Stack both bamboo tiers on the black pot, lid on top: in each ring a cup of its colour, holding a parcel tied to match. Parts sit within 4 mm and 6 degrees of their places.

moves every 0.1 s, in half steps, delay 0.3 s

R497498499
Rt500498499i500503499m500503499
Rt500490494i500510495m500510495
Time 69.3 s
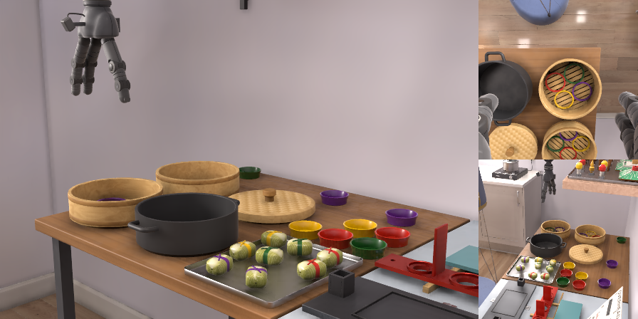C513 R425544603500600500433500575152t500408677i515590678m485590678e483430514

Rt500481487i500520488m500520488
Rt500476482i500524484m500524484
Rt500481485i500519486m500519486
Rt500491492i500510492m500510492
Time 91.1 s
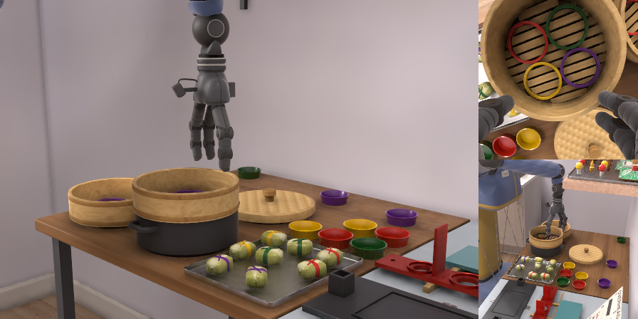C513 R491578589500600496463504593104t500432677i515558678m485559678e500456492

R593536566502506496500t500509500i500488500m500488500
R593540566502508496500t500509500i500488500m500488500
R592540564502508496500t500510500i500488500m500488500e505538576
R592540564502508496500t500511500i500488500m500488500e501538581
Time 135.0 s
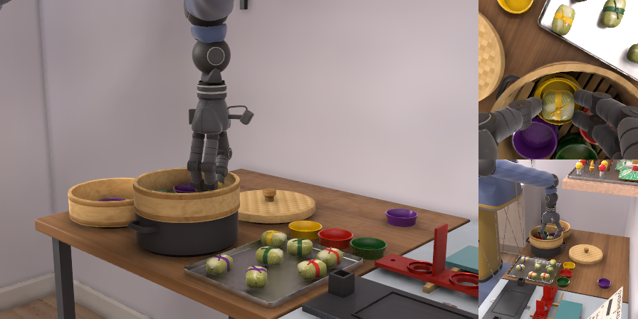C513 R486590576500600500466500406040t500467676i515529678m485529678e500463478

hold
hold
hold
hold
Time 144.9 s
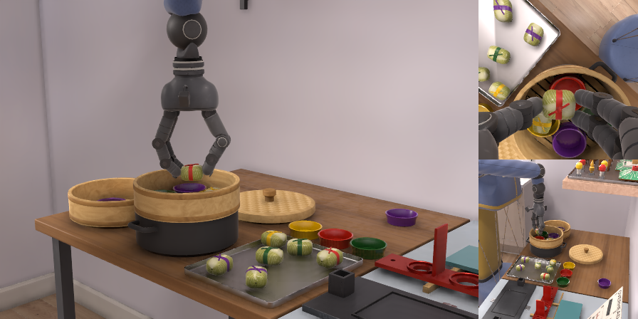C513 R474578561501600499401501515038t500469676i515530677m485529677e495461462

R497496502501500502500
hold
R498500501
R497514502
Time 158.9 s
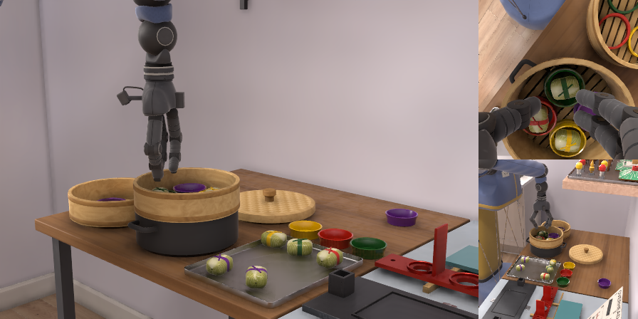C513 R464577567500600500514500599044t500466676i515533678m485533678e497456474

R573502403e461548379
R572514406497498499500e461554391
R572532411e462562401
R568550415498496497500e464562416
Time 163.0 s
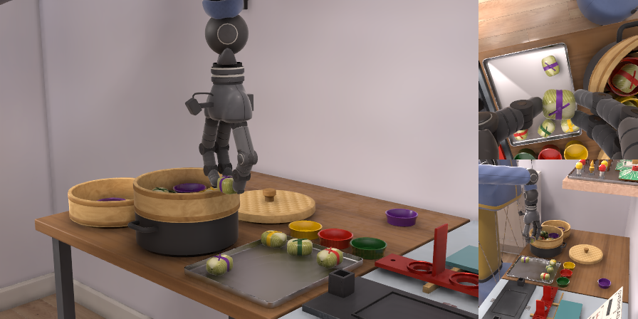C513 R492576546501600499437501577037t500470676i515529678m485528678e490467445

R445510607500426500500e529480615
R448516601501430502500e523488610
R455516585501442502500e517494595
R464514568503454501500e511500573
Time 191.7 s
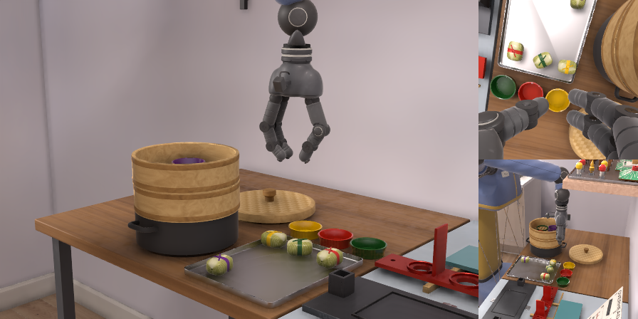C513 R535577567499600500408499540024t500476677i515522678m485523678e495452473

R584564478500448496500e523568519
R582564477500448496500e521568520
R572556480501454497500e518560522
R560546483501460497500e517564520
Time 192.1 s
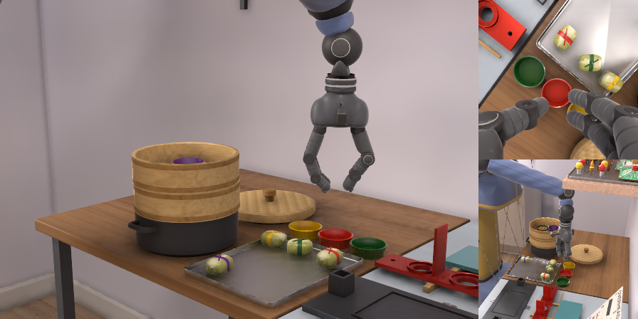C513 R553589562499600500400499504024t500476677i515522678m485523678e499462478

R541530490500472496500e512552512
R522520494500484496500e508540505
R509508499501492497500
hold
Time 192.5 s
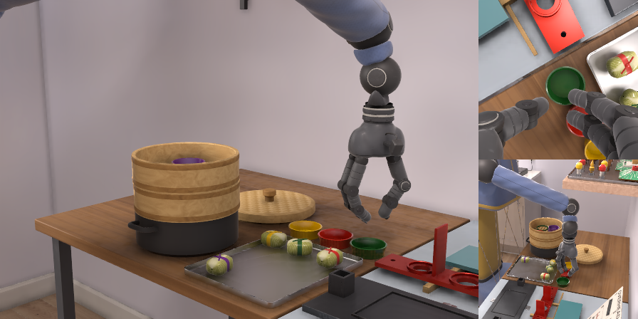C513 R569601558499600500404499472024t500476677i515522678m485523678e502473481

hold
R496508500
R496522500e506534506
R497534502e507548503
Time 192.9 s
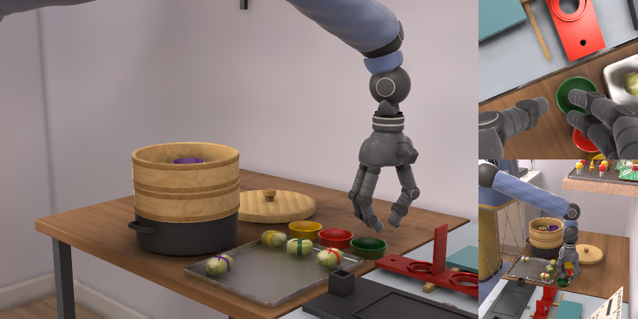C513 R571603557500600500406500466024t500476677i515522678m485523678e503475481

R497538499t500504500i500496500m500496500
R497532499t500505500i500495500
R497520502t500505500m500495500
R497508502t500505500i500495500m500495500
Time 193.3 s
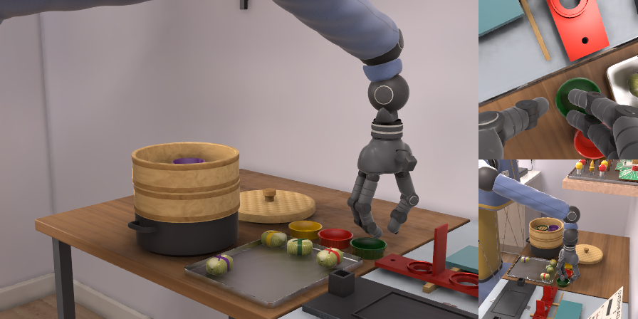C513 R571610557500600500406500467024t500476677i515522678m485522678e504482481

R497502502t500505500i500495500m500495500
Rt500505500i500495500m500495500
R497498499t500501500i500499500m500499500
Rt500505498i500497499m500497499
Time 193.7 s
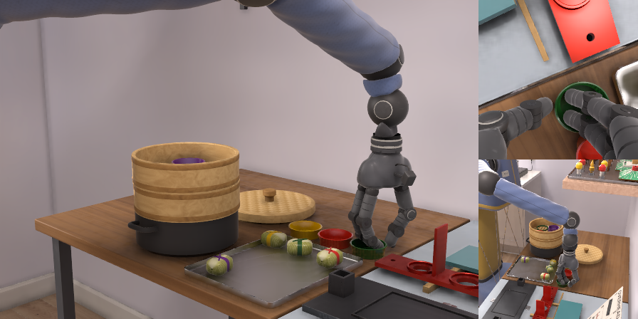C513 R571614558500600500406500466010t500483677i515516678m485516678e504484481

Rt500509496i500494497m500494497
R497496499t500511494i500492496m500492496
R497482499t500509496i500493497m500494497
R497464502t500508497i500494498m500494498
R497434502t500507498
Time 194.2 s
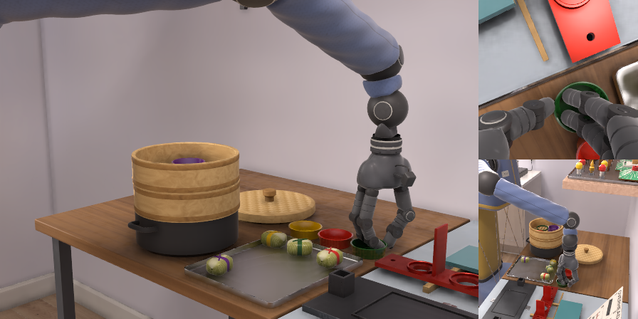C513 R571614557500600500406500466007t500485676i515515678m485514677e504484481

R491406501t500505498i500494498
R475390501500502500500t500505498i500493498m500493498
R453388500t500506497i500492497m500492497e487450475
R428400501498504501500t500508497i500491497m500491497
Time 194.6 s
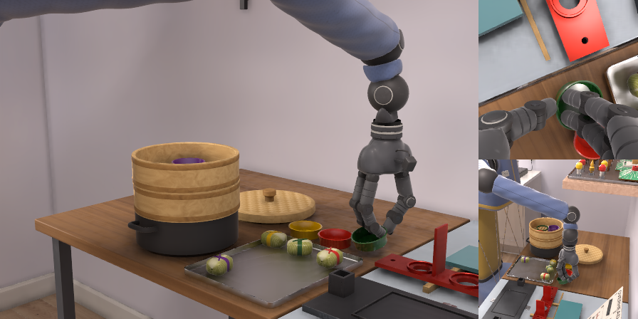C513 R570598558501600501406501467005t500487675i515514678m485515678e503478478

R407414504498506501500
R394428505499508503500
R390432507499508503500
R390436510499508503500e485476471
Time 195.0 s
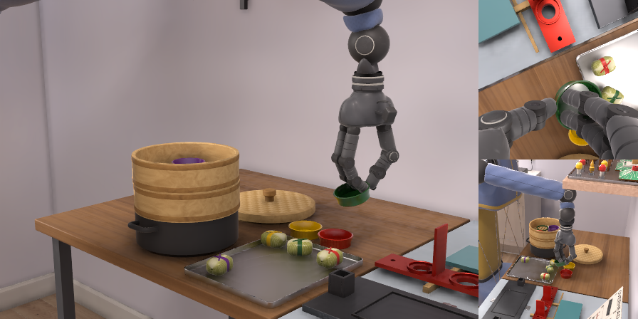C513 R556580558502600500405502469004t500487675i515514678m485514678e498468468

R387438513499510503500
R387440518498510504500
R385444522498510504500
R382456524499510503500e494478501
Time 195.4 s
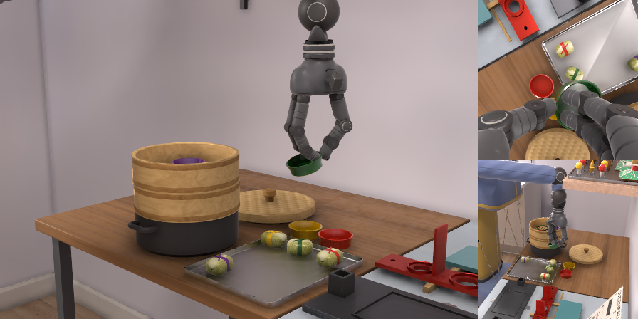C513 R529564561502600501403502477004t500487675i515513678m485514678e495463459

R378470526499512503500e494472506
R376486530499512503500e490446522
R375502532499512503500e484418535
R375514532500514504500e487430540
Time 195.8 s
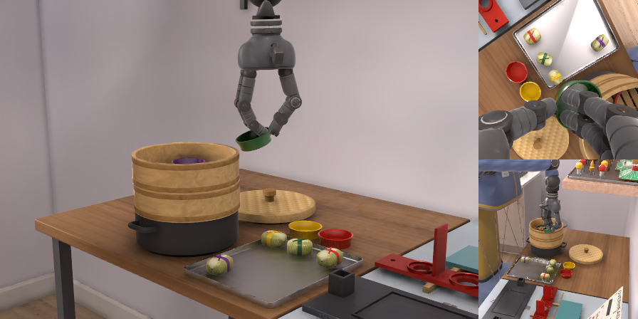C513 R504556566502600500401502485004t500487675i515513678m485514678e493457459

R379522532500514504500e499466545
R391526528500514504500e509494546
R405524524501512502500e511502542
R430516519501508502500e509504532
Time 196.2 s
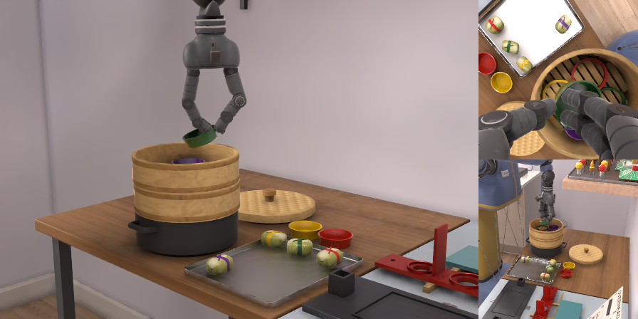C513 R478560573502600500400502495004t500487675i515513678m485514678e491442469

R456510512e507506517
R478504506
R489500502t500504499i500494498m500494498
R496498500501502502500i500494497
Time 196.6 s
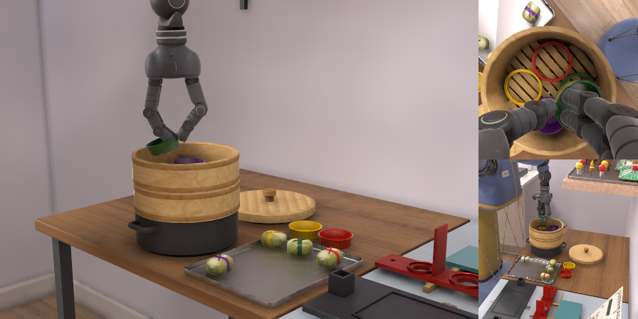C513 R466563576501600500400501500004t500487675i515513678m485514678e492441478

hold
hold
R497510502
R494526501
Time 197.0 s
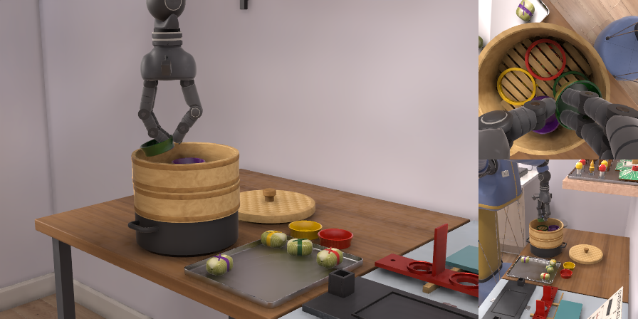C513 R465564576500600500400500501005t500486676i515513678m485514678e492442478

R491538501
R491544501
R491538501e509522511
R493528500m500494497
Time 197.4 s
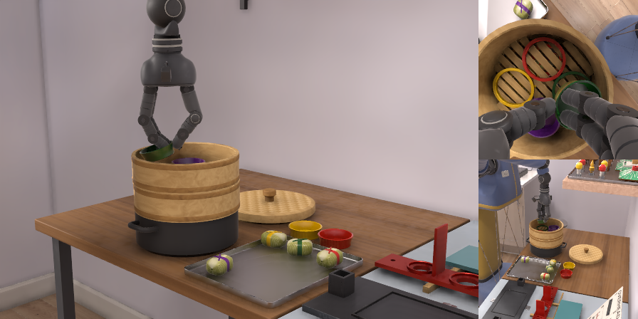C513 R464569576500600500400500501005t500486676i515513677m485514678e494445480

R497520499t500506498i500494498m500493497
R503516501t500505498i500495498m500494497
R503514501t500507497i500494498
R503512501498500501500t500507497i500495498m500495498
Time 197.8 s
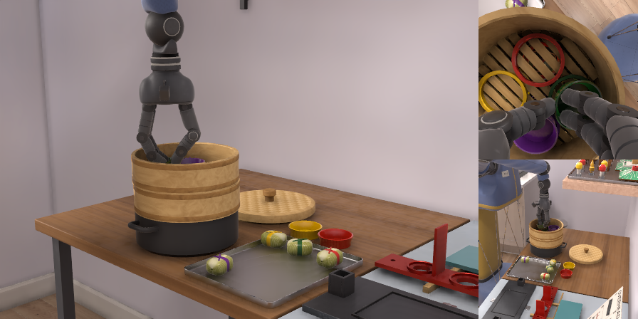C513 R463577576500600500400500501005t500486676i515513677m485513677e496449482

R503506501t500503499i500499500m500499500
Rt500500499i500501500m500501500
R500498500t500499499i500503500m500503500
R500498500t500498499i500504500m500504500
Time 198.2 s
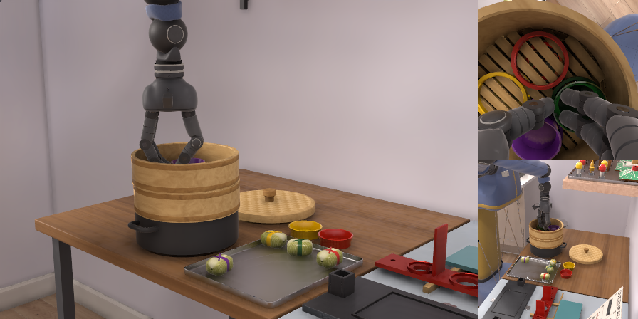C513 R465579576499600499400499501007t500484677i515513677m485513677e497451483

Rt500497500i500505501m500505500
Rt500495500i500507501m500505500
Ri500508502m500504501
Ri500504501
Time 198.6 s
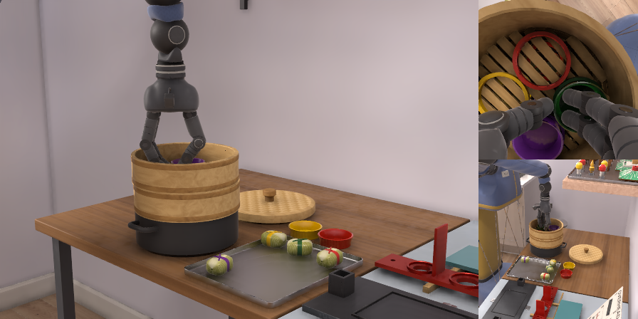C513 R465579576500600499400500501014t500481676i515517677m485518677e497451483

Ri500501500
R498484501i500499500
R498468501
R504450500500498500500e488478477
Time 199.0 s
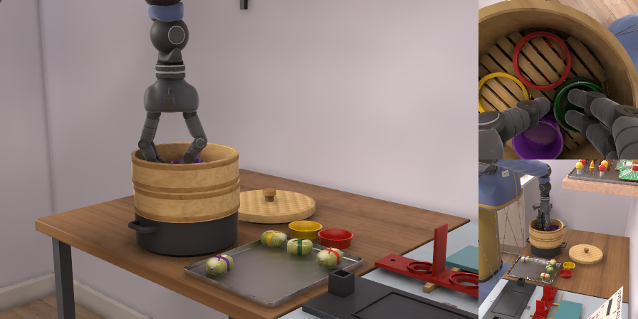C513 R465580576500600499400500501021t500478676i515522678m485521678e497451483

R521438499500496500500e483472468
R554440501500492500500e485480460
R584452501500486500500t500499500i500501500m500502500e489492462
R604464499500484500500e493500469
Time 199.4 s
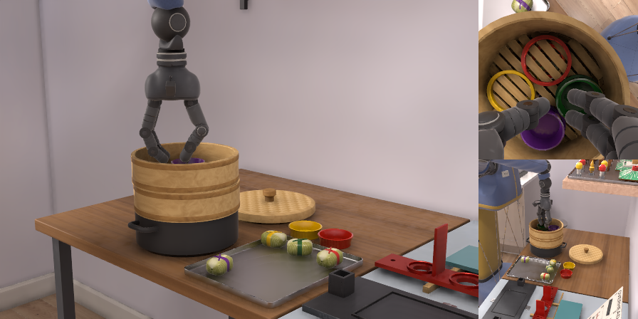C513 R469568576500600500400500499021t500478676i515521678m485521678e494445479

R612476501499482498500t500499500e497504479
R614490500499480498500i500501500e501508490
R614504500499480498500e505512501
R611522499501478497500e510518508
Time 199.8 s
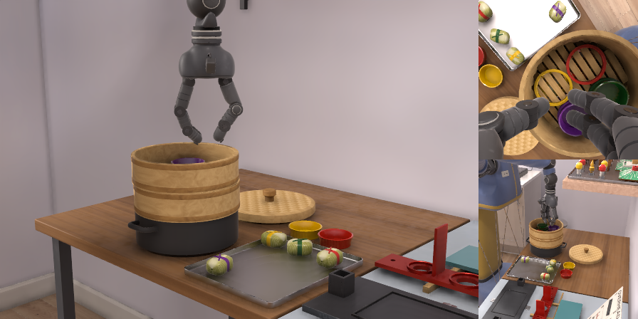C513 R493562576499600500401499486023t500477676i515522678m485522678e492444472

R606540498500476496500e514524515
R601554498500476496500e517530520
R592566499501476497500e518536527
R587574497501474497500e519538533
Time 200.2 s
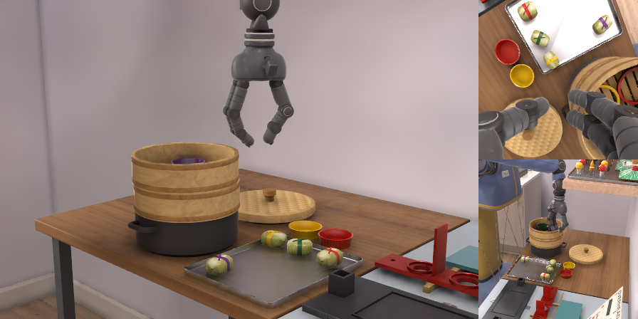C513 R518568575498600500405499469024t500476676i515523678m485523678e494447474

R583578499501474495500
R581582499501476495500
R577584496501476497500
R566576498501478497500e523572526
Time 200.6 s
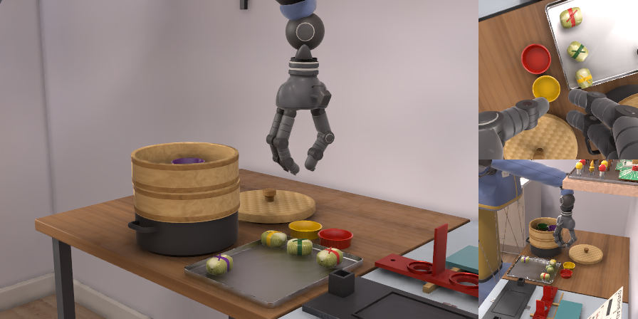C513 R538585575499600500413499451024t500476676i515523678m485523678e498454481

R556564500502482496500e522588510
R538546498501488497500e516580500
R521526499501492497500e510556501
R505512501e505532501
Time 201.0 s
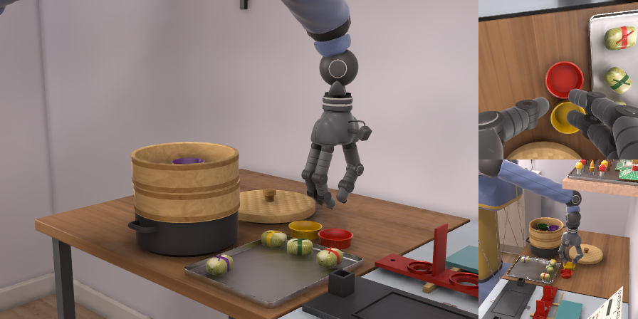C513 R553601574499600500421499438024t500476676i515523678m485523678e502468487

Re503516501
hold
hold
R497508499499500498500
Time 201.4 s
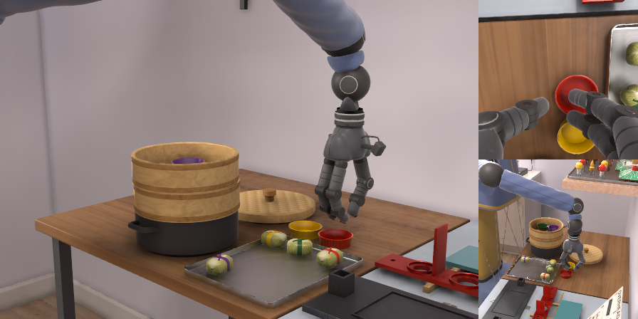C513 R555604574499600501423500436024t500476676i515523678m485523678e504475486

R499520498
R499532498
R499536498t500503500i500496500m500496500
R500530500t500504500i500495500m500495500
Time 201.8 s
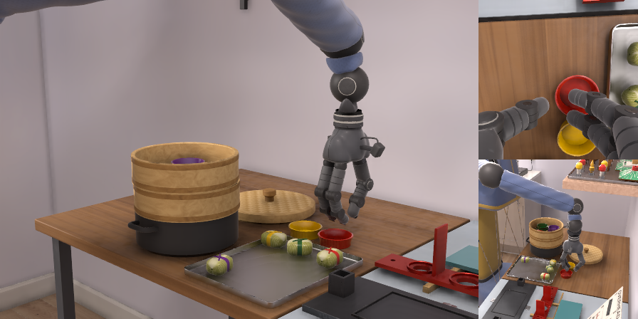C513 R555606574500600500423500436024t500476676i515523678m485523678e504477487

R497520499t500504500i500495500m500495500
R496510500t500504500i500495500m500495500
Rt500504500i500495500m500495500
R497498502t500504500i500495500m500495500
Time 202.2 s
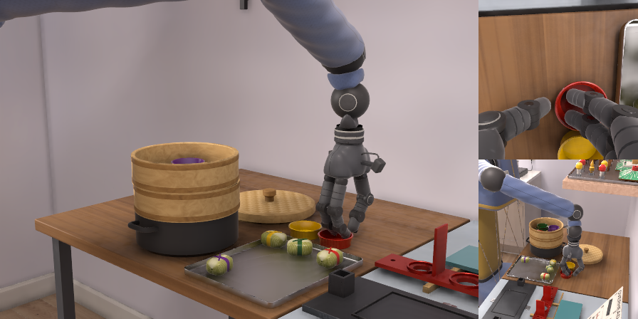C513 R555614573500600500423500436015t500480676i515518678m485518678e504481488

Rt500504501i500494500m500495500
Rt500501499i500498499m500498499
Rt500506497i500495497m500495497
Rt500510495i500493496m500492496
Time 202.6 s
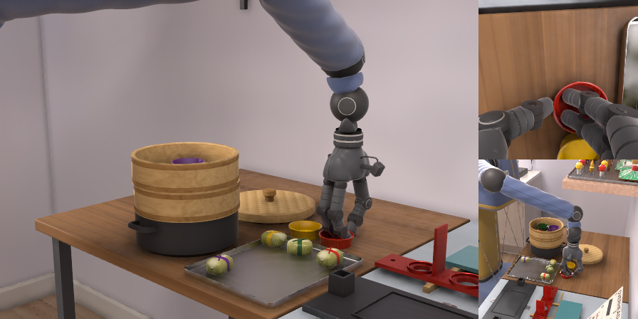C513 R555614574500600500423500436008t500483677i515514679m485514679e505481488

Rt500511495i500492497
hold
R497484499
R497468499
R497440499
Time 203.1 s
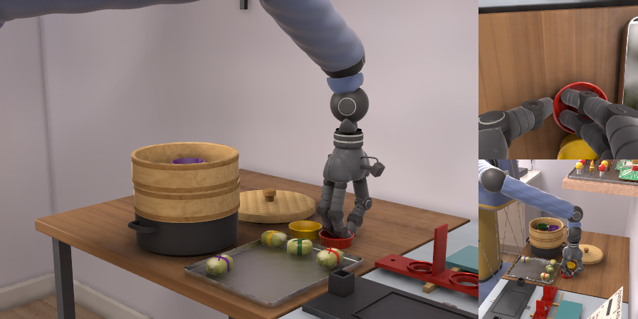C513 R555615574500600500423500436006t500484676i515513678m485513677e505481488

R493414500e493460492
R483396499500496500500t500507498i500491496m500492497e490448487
R466388497498490501500
R440396494498482501500
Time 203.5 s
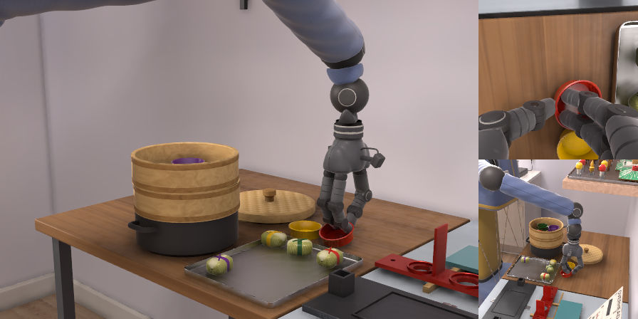C513 R555606574500600500423501436004t500487674i515513678m485513677e503475485

R420410491498476501500
R409420491498470501500
R404426494498468501500e482462466
R400430496498468501500e483464471
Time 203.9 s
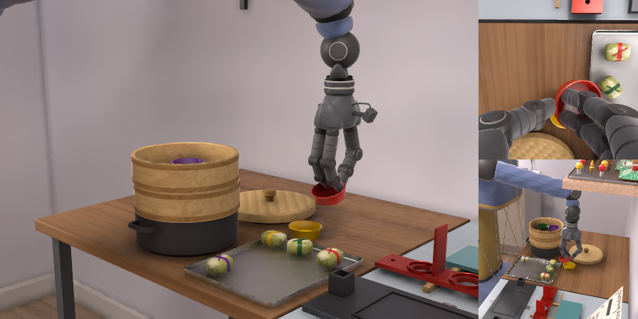C513 R543581572501600500432501427004t500487675i515513678m485513677e500464476

R396432501499468503500e484468477
R395436504498468504500
R392442506498468501500
R386458507498470501500
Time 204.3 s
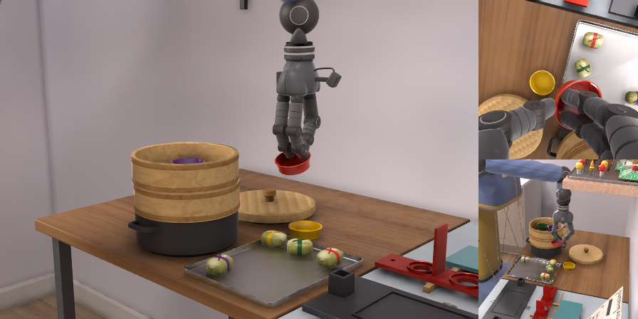C513 R525567571502600501449501414004t500487675i515513678m485513678e495455468

R380474506498470504500e492476502
R380498501498468504500e487460505
R383518495499468503500e490472503
R398528489499472503500e500498500
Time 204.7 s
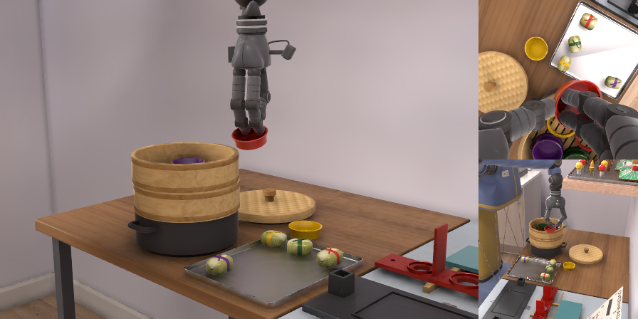C513 R501557573502600500470501405004t500487675i515513678m485513678e493449467

R419530485499476503500e505512497
R442524488499482503500
R464514494499490503500
R481506500
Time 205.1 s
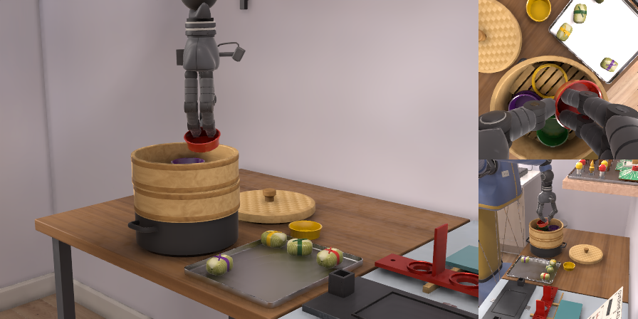C513 R478561571502600500492500400004t500487675i515513678m485513677e492445468

R493500500501498502500
hold
hold
R497510499
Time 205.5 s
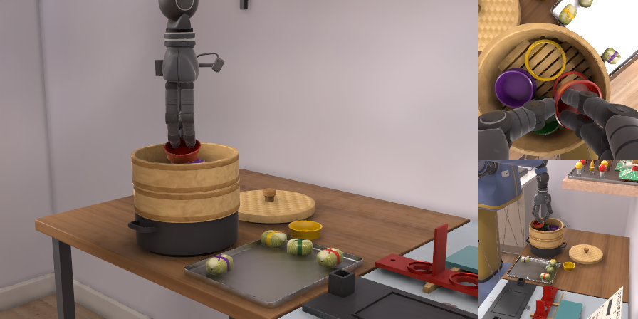C513 R471564569501600500499500400004t500487675i515513678m485513677e492446468

R496526498
R499538494
R499542491e506524499
R498536492
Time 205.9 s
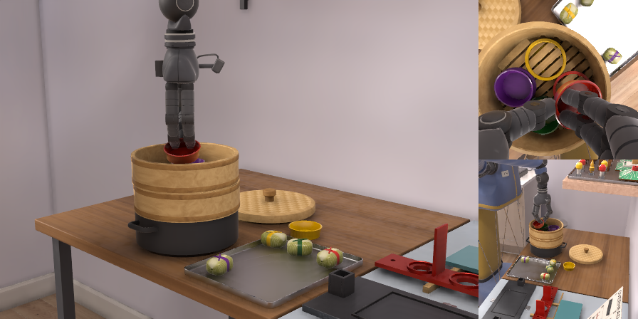C513 R471567569500600500499500400004t500487675i515513678m485513677e493448468

R496526498500500500500
R497520502
R496518505
R497514507
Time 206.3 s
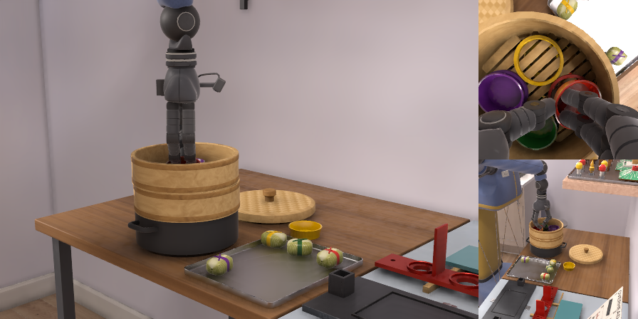C513 R471575567500600500499500400004t500487675i515513678m485513677e494452469

R499512505t500506498i500494498m500494498
R498506504t500503499i500498499m500498499
R498500504t500500499i500501500m500501500
R498498504t500499499i500502500m500502500
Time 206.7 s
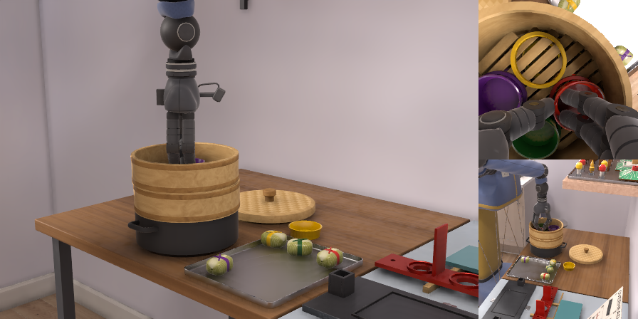C513 R471579569500600500499500400005t500485676i515512677m485512677e496454472

Rt500498499i500503500m500504500
R497496502t500497499i500504500m500505500
Rt500495500i500506500m500507500
Rt500496501m500505501
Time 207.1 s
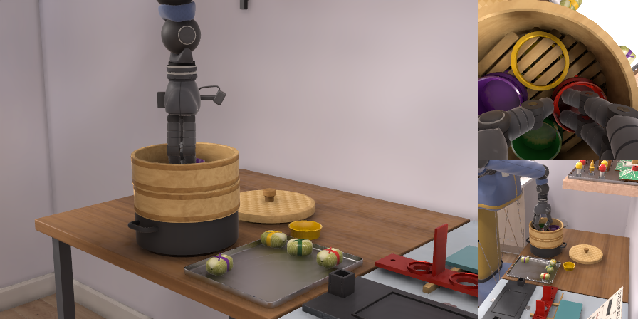C513 R472580569500600500499500400010t500483676i515515678m485515677e496454472

hold
hold
R497484502
R498466501
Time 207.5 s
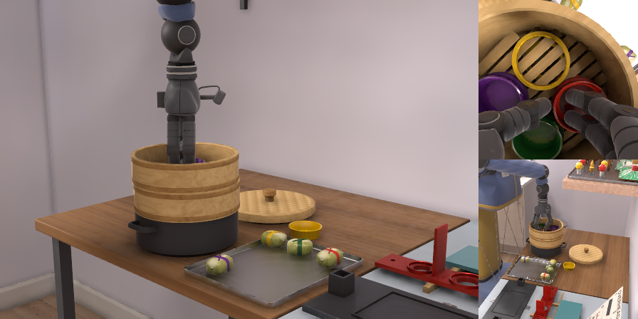C513 R471579569500600500499500400020t500478676i515520678m485520678e496454472

R508446502499496498500
R522434506499492498500e485470483
R555438514500482500500e485470486
R587450521498472501500t500498500i500502500m500501499
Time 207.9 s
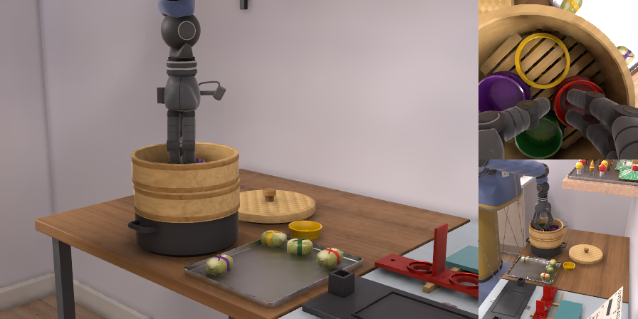C513 R472575569500600500500500400021t500478676i515521678m485521678e494451470

R608470525498466501500m500501499
R612488529500462500500m500501500e506502518
R609518531501458497500e511508531
R598548532501458497500e518520545
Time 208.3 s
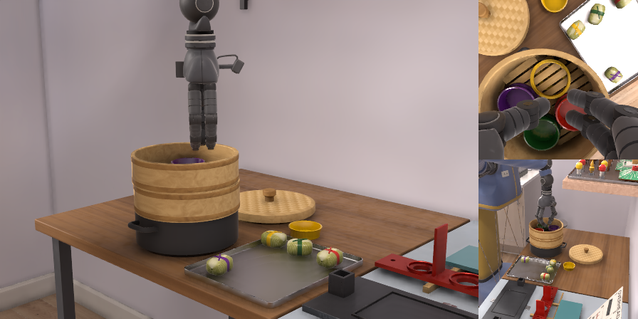C513 R490562574499600500520500402023t500476676i515522678m485521678e493447470

R581574531501460497500e522534550
R568592529501462497500e524542548
R559602528501464497500e524548553
R550604526501466495500e523552551
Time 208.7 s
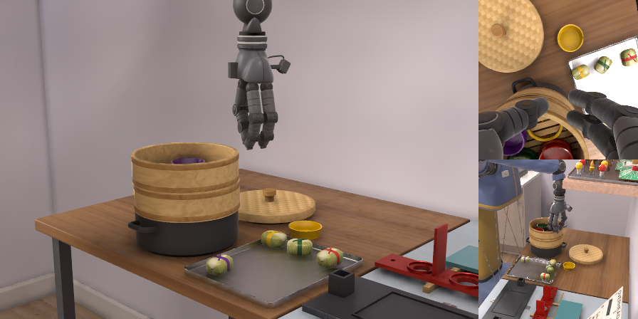C513 R511570579499600499546500411024t500476676i515523678m485522678e496450479

R541596522502470496500e521556543
R534582517501476497500e522574529
R522556513501482497500e516562511
R511536507502490496500e508532509
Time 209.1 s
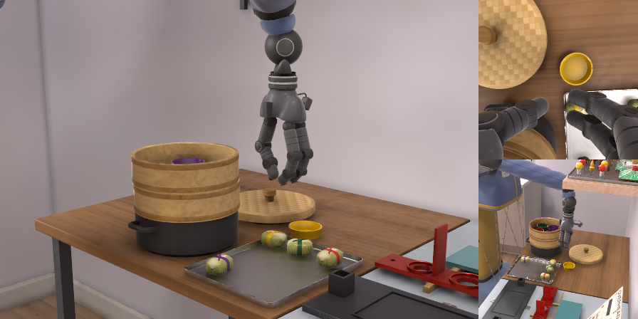C513 R525595586499600499570500428024t500476676i515523678m485522678e501460491

R500514504e504516502
R497502502502498499500
hold
hold
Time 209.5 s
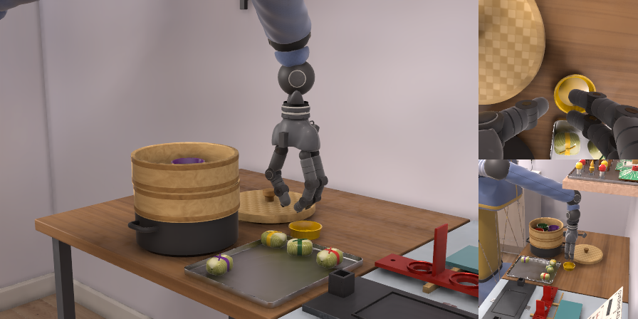C513 R529604588500600500576500435024t500476676i515523678m485522678e503468494

R496508500
R494520501
R496532500
R496538500500502500500t500504500i500497500m500496500
